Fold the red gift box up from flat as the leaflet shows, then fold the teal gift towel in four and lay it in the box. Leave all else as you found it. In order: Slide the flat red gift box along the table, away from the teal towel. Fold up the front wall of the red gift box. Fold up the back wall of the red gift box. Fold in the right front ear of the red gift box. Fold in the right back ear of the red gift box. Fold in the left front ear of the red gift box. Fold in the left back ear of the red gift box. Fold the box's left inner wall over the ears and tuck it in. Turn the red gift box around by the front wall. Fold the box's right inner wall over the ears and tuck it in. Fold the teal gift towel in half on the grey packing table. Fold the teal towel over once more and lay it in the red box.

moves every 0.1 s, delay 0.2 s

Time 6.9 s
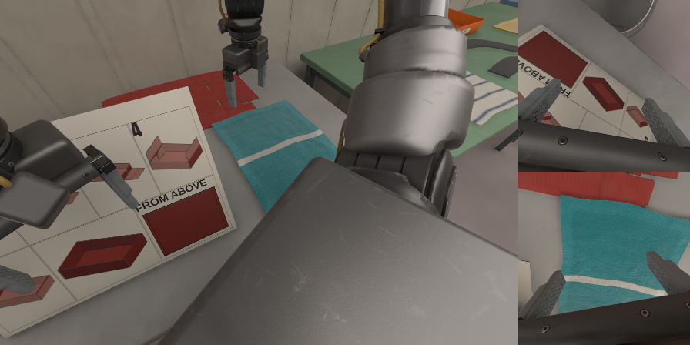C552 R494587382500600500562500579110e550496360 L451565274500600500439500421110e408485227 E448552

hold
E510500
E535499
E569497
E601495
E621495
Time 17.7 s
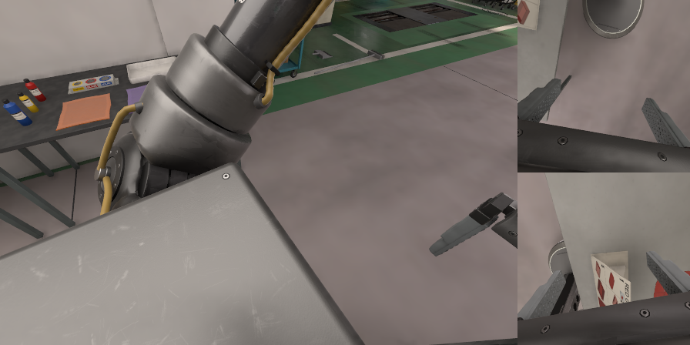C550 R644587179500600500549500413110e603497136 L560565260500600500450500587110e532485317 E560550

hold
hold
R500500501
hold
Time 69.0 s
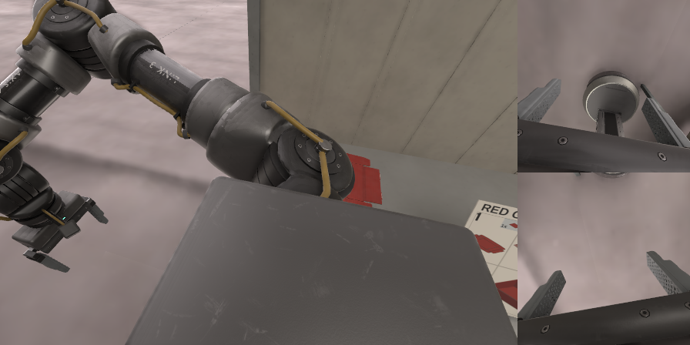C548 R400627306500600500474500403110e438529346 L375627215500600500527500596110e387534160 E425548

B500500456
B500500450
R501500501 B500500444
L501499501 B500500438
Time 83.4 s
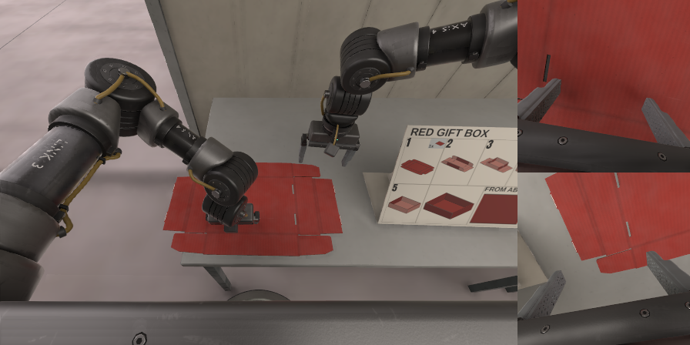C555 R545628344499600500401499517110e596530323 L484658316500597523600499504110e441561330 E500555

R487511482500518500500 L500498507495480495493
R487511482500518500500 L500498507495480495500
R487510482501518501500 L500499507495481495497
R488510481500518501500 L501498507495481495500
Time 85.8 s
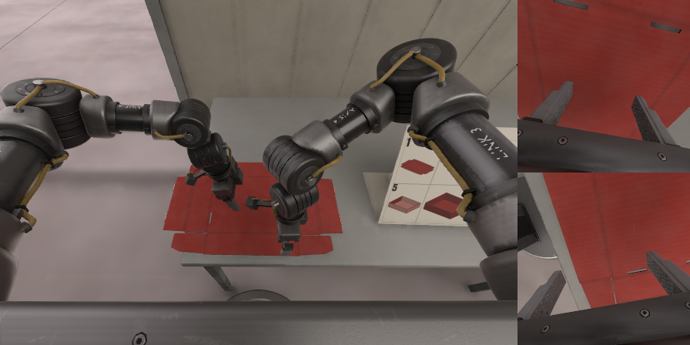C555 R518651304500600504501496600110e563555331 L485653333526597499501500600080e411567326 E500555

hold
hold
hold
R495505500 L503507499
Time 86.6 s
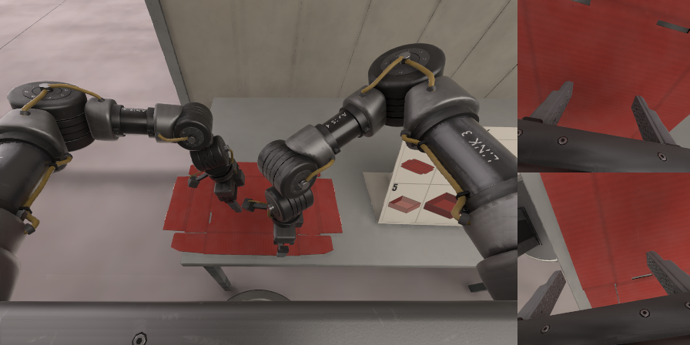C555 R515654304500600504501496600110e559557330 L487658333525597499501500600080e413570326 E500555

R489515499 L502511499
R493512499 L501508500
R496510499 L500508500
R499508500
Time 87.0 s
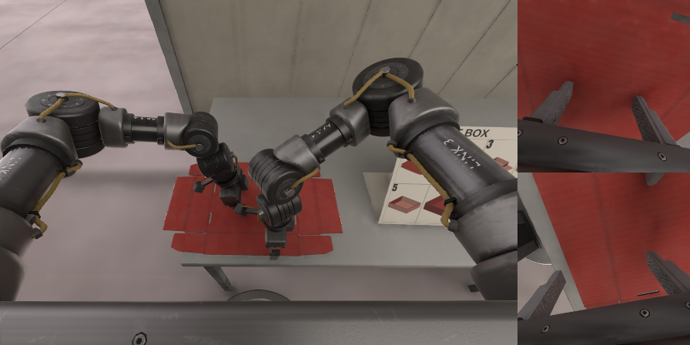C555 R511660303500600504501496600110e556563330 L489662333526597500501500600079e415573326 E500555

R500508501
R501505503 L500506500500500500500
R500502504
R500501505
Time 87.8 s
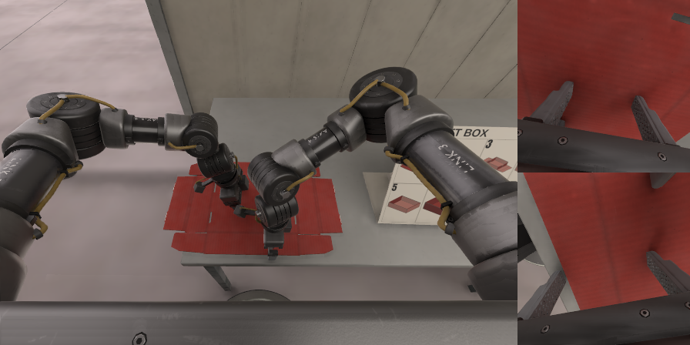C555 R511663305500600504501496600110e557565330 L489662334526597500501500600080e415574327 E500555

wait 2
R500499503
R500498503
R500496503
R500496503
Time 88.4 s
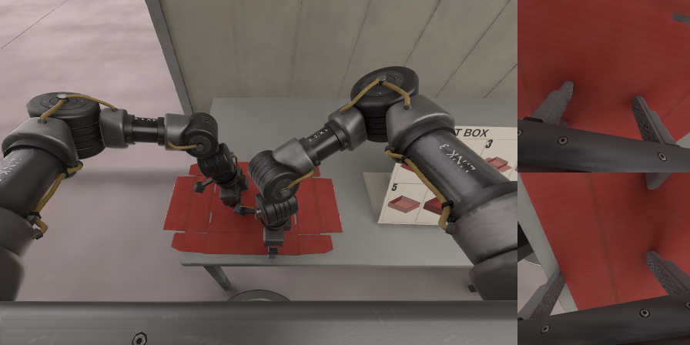C555 R511663306500600504501496600110e557565330 L489662334526597500501500600080e415574327 E500555

R500495503
R500495503
R500494503
R500493503
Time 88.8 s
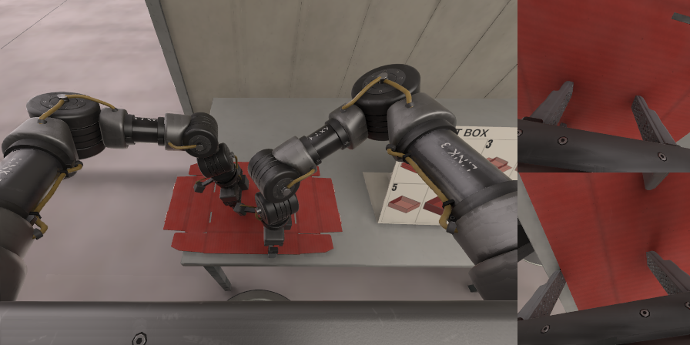C555 R511661306500600504501496600110e557564330 L489662334526597500501500600080e415574327 E500555

R500493502
R500493502
R500492503
R500492504
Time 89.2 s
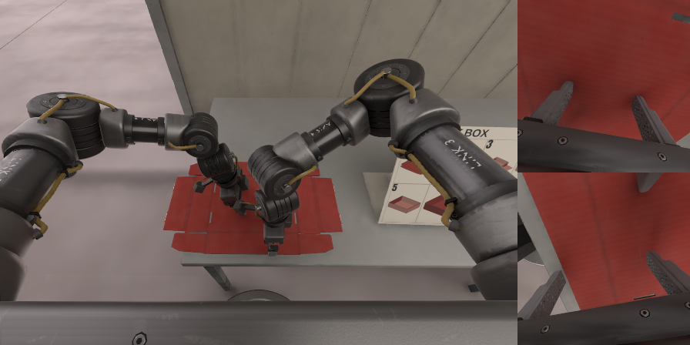C555 R511659307500600504501496600110e557561330 L489662334526597500501500600080e415574326 E500555

R501494503
hold
hold
R500500501
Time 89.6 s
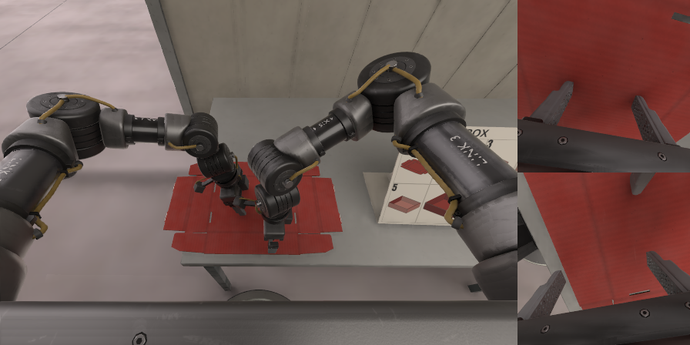C555 R511656307500600504501496600110e558559331 L489662334526597500501500600080e415574326 E500555

hold
hold
hold
R500501502
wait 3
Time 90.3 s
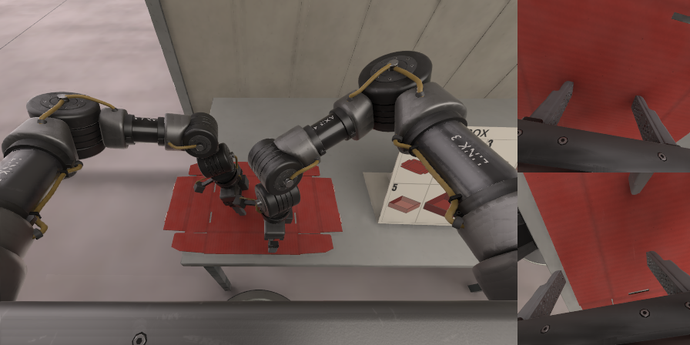C555 R511656308500600504501496600110e558559331 L489662334526597500501500600080e415574326 E500555

R497498507500500503496 L490506499
R493496513499500506492 L480506499
R490495518499500508500 L471506499
R489495517499500508494 L469506500
R489495517499499508500e517497500 L468506500
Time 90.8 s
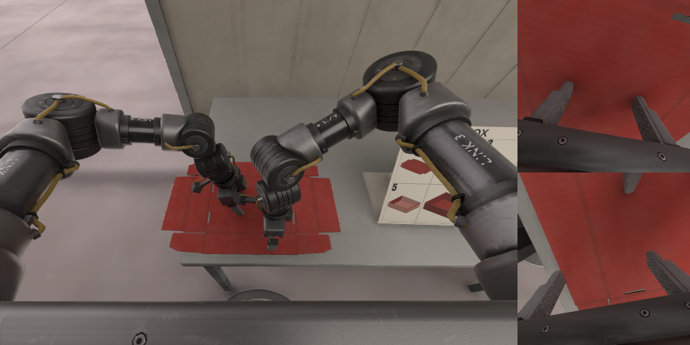C555 R509655311495600504501496600102e562559331 L485662333526596500501500600080e409573325 E500555

R489494517499500508496 L468506500
R489494518499500508500 L469506499
R489495517498500508496 L470506499
R489495517498500508500 L469506500
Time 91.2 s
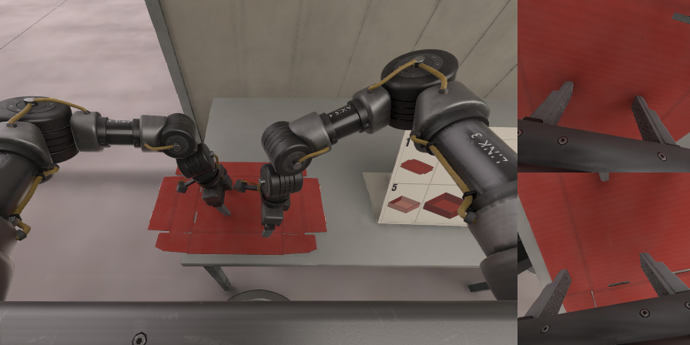C555 R505653317485599502501498600094e569559331 L475663334527596500501500600080e399573322 E500555

R490495516499500508500 L470506500e478497490
R493496511 L479506499e486496494
Le494500497
hold
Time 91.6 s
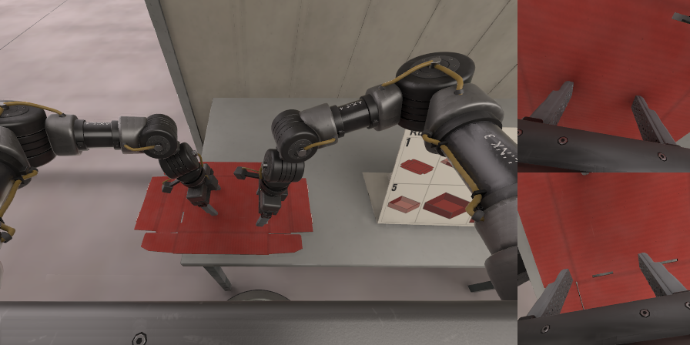C555 R502651322476597500501500600090e573559331 L466662334527596500501500600080e393572319 E500555

L496506499
R500501500
hold
hold
R499501500
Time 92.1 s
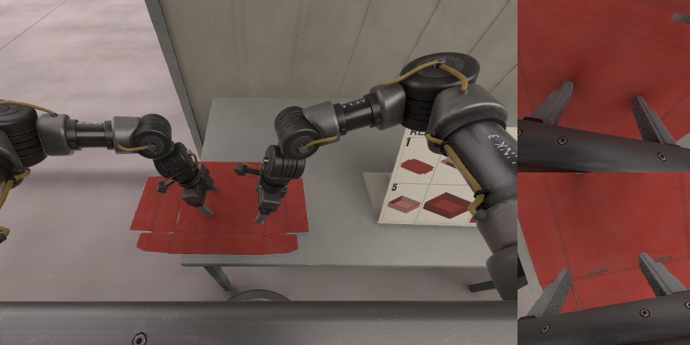C555 R501651323474597501501500600090e574559330 L463662334527596500501500600080e391571318 E500555

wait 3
R498500508 L497506510
R497500516 L497506521
R496501522 L498506530
R496501523 L499506531
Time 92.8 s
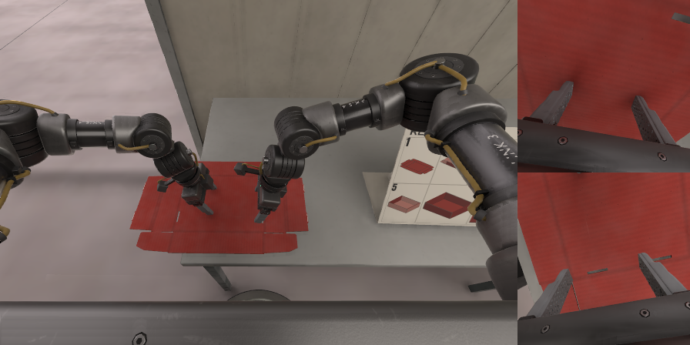C555 R500651326474597501501499600090e574560331 L463662337526597500501500600080e392571319 E500555

R496501523 L500506531
R496500522 L500506530
R496501522 L499506530
R495501523 L499504528
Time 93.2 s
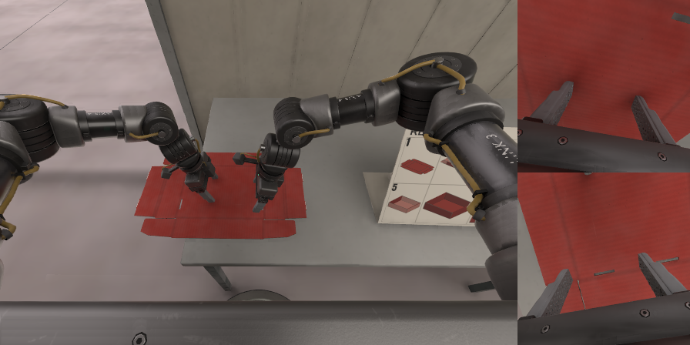C555 R499651334474597501501500600090e573559331 L463662348526597499501500600080e397570321 E500555

R496501523 L498492518e505490504
R494501523e489496501 L495479504501499501508e495483501
R482502523 L488476485505499503500e478481493
R468503523 L479484468510499507515
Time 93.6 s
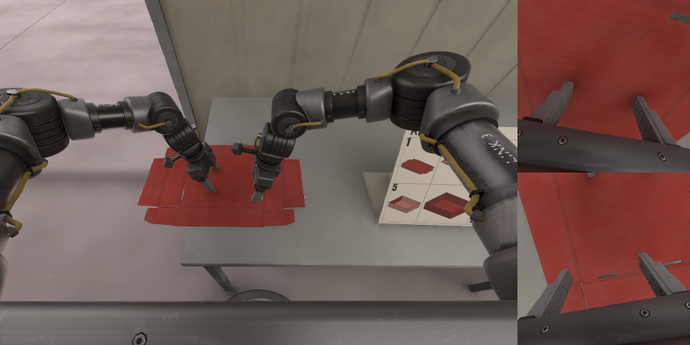C555 R498651341474597500501500600090e571559330 L463661354526597499501500600080e400569322 E500555

R458506524500500500500 L472494458513499509500
R456507525 L471496458513498510508
R458511517 L472496459513498509500
R460514508 L474495459513498510507
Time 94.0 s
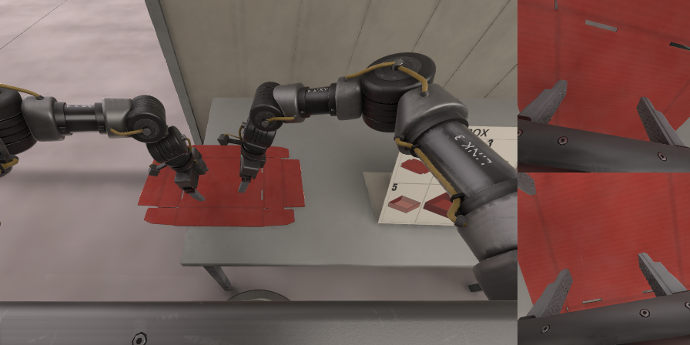C555 R484653352474597500501501600090e554561330 L454655341515598515500485599103e389563318 E500555

R460515502 L473495457513498510500e501497500
R462514501 L475495460512499510500e514493510
R474509501 L483497474e514492509
R489505500 L493499490503500503500
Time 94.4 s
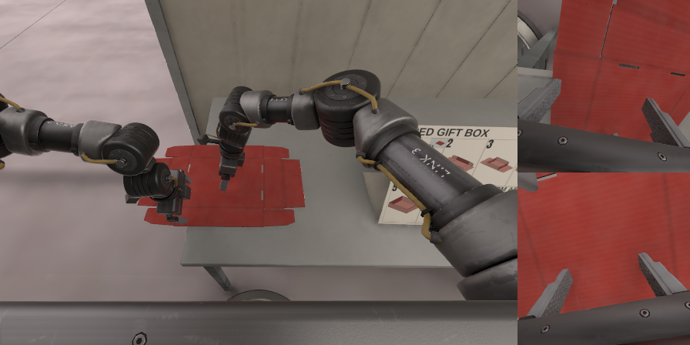C555 R468658354474597500501501600090e535566325 L443653325503595532500468595110e387562317 E500555

hold
hold
hold
hold
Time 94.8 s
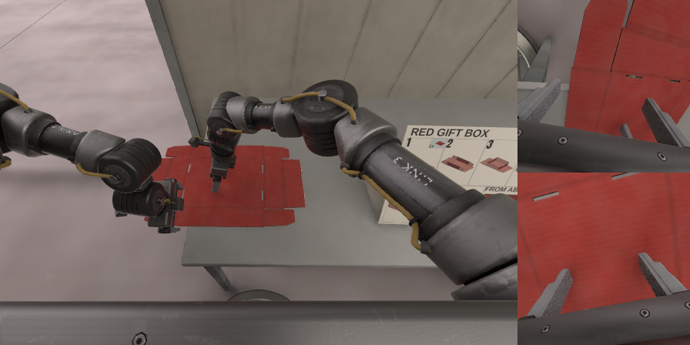C555 R466660354474597500501500600090e531567323 L442653322501594534501466594110e389561318 E500555

hold
hold
hold
R500502500 L500506500
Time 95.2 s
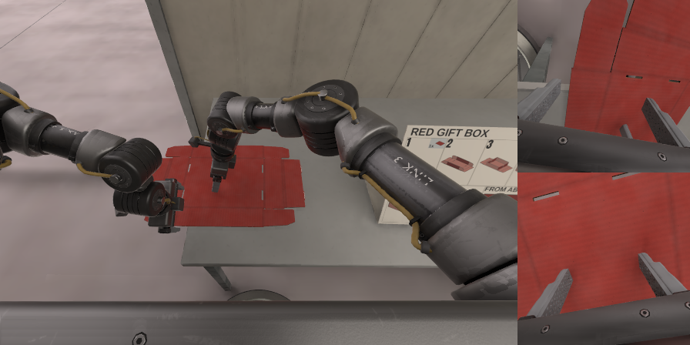C555 R466660354474597500501500600090e532567323 L442653322500594534501466594110e390561319 E500555

R499505499 L499512501
R498508499 L499517501
R498509499 L499517502
R499509499 L500516502
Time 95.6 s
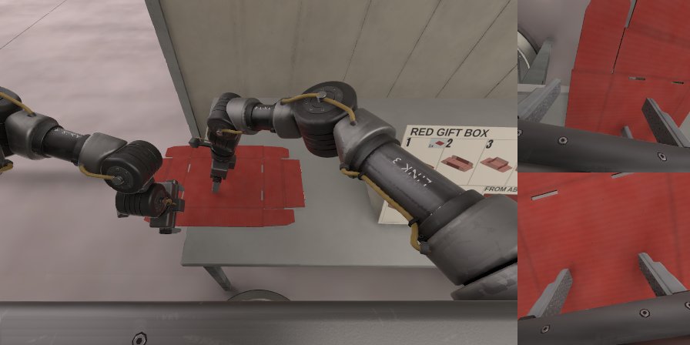C555 R465661354474597500501500600090e531568323 L441655323500594534501466594110e389563318 E500555

R499508498 L499515503
L499510506
L499505509
L500501510
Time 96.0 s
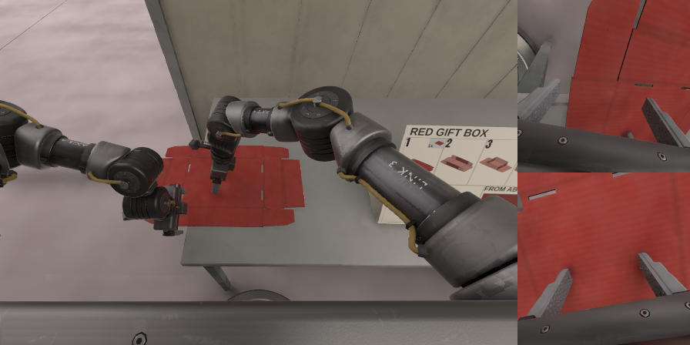C555 R465662354474597500501500600089e529570322 L441662324500594534501466594110e387570316 E500555

L500500509
L500498506
L500497503
L500496502
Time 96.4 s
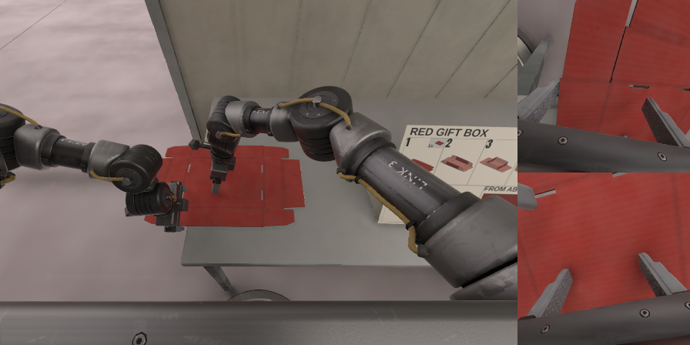C555 R465662354474597500501500600089e529569322 L441662327500594534501466594110e386569316 E500555

L500495502
L500494502
L500493503
R499508498 L500492503
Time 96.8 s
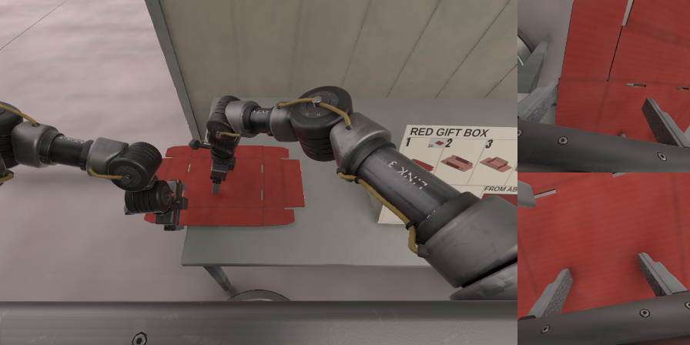C555 R465662354474597500501500600089e530569322 L441661327500594534501466594110e386568316 E500555

L500491504
L500491504
L500490506
L500489507
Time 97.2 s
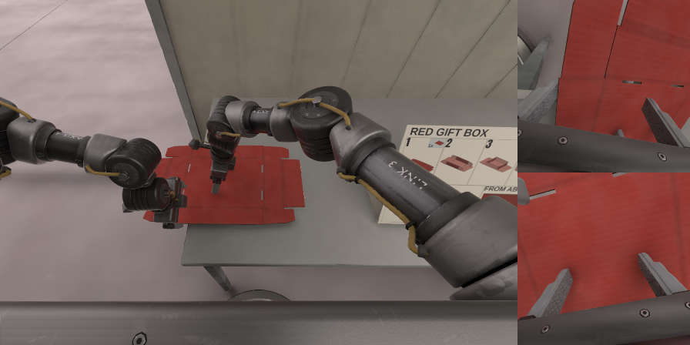C555 R465662354474597500501500600089e530569322 L441658328500594534501466594110e386566316 E500555

L500489508
L500490508
L500490509
L500493508
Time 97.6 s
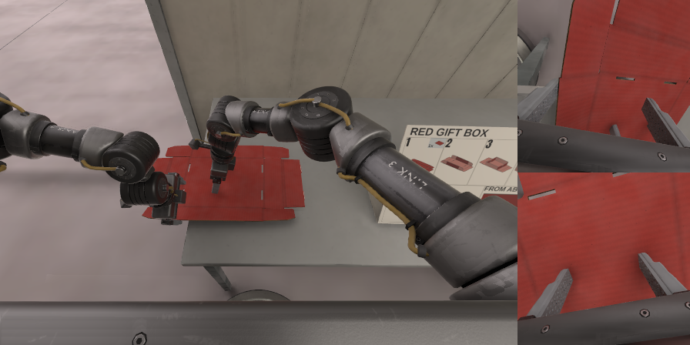C555 R465662354474597500501500600089e530569322 L441654329500594534501466594110e386563317 E500555

hold
hold
L500496507
L500493511e500491501
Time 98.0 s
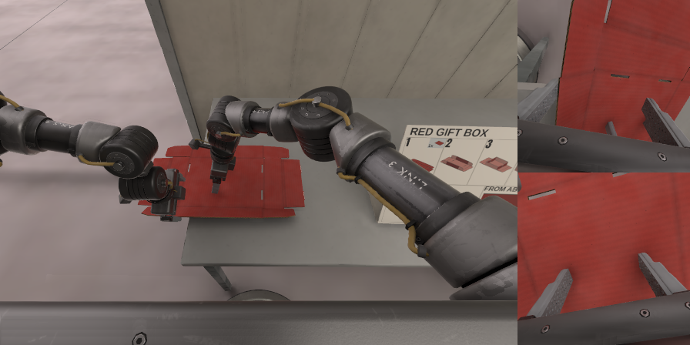C555 R465662355474597500501500600089e529570322 L441652330500594534501466594110e386561317 E500555

L500492513e501489501
L500493514
L500494514
L500495515
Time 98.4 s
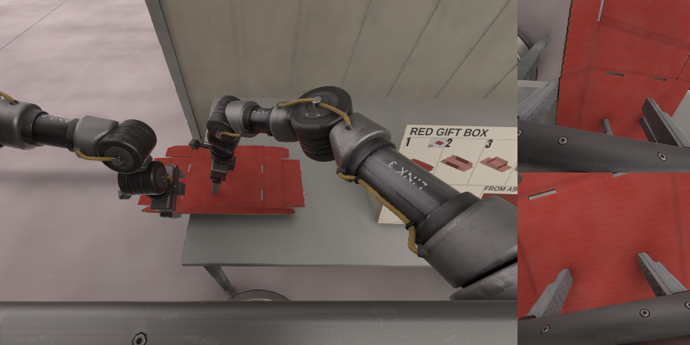C555 R465662355474597500501500600089e529570322 L441650333500594533501467594110e386558317 E500555

L500496514
L500496513
L500496513
L500496512
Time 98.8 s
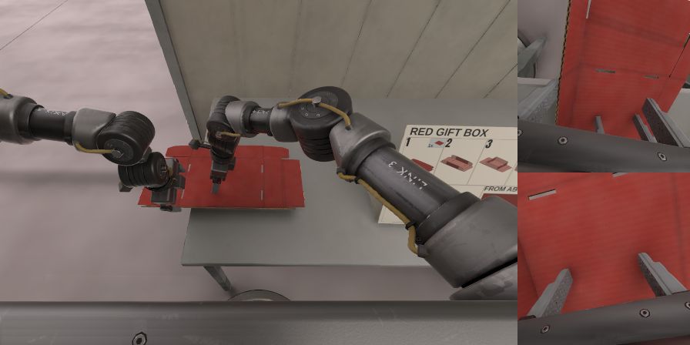C555 R465662355474597500501500600089e529570322 L441648336500594533501467594110e386557317 E500555

L500497512
L500497513
L500498514
L500500515
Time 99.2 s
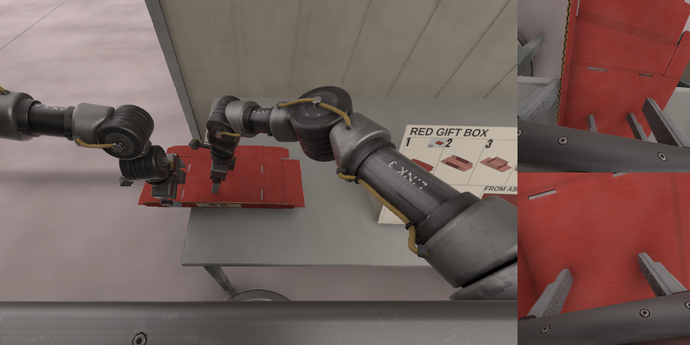C555 R465662354474597500501500600089e529569322 L441647340500594533501467594110e386555317 E500555

L500501515
L500503514
L500504513
L500504511
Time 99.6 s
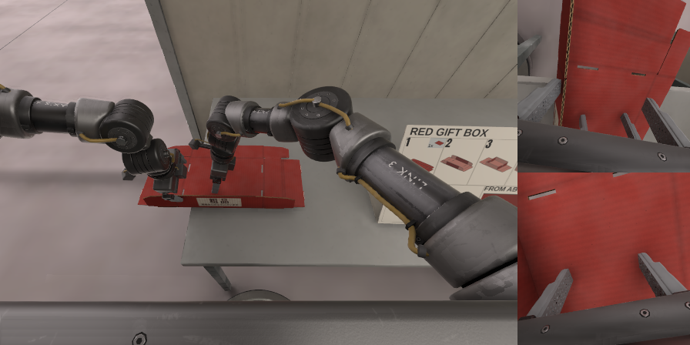C555 R465662355474597500501500600089e529570322 L441647344500594533501467594110e386556317 E500555

L500504508
hold
L500502504
L500502503
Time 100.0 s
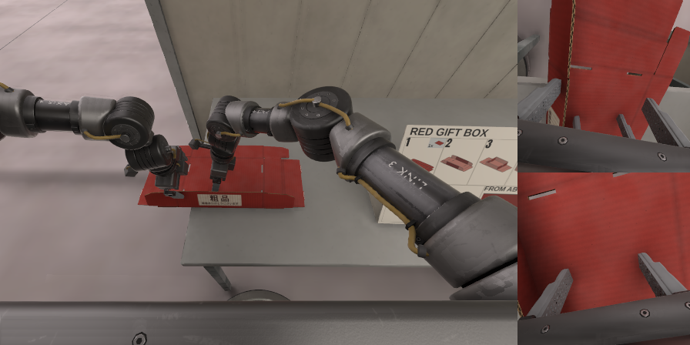C555 R465662354474597500501500600089e529570322 L441647347500594533501467594110e386556317 E500555

hold
hold
L500500497
L500498491
L500498486
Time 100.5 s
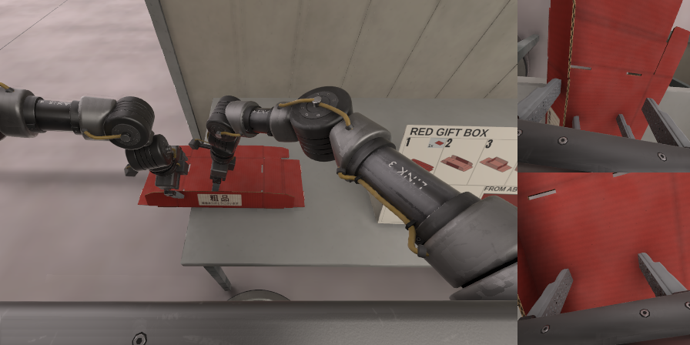C555 R465662354474597500502500600089e529569322 L441647347500594533501467594110e386556317 E500555

L500499486
L500502486
L500504487
L500506486
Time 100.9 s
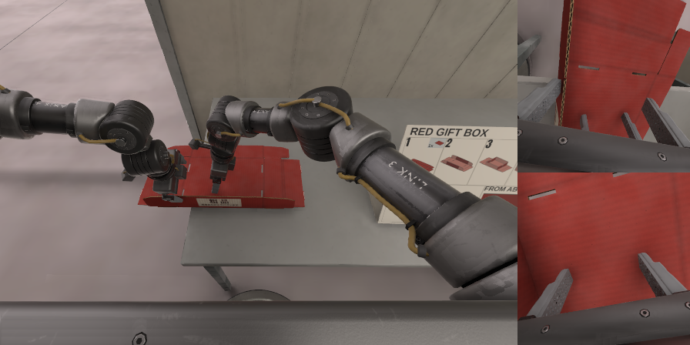C555 R465662354474597500501500600089e530569322 L441646341500594534501466594110e386556317 E500555

L499507487
L499506492
hold
hold
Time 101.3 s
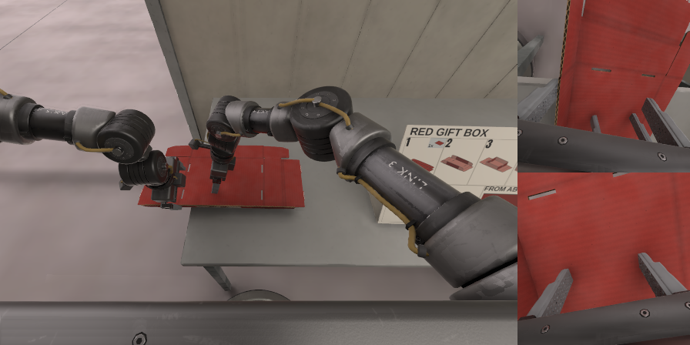C555 R465662354474597500501500600089e529569322 L441648336500594534501466594110e385558317 E500555

hold
hold
hold
L500501502
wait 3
L499505496e502501500
L499509490e502503501
L499513486e501507501
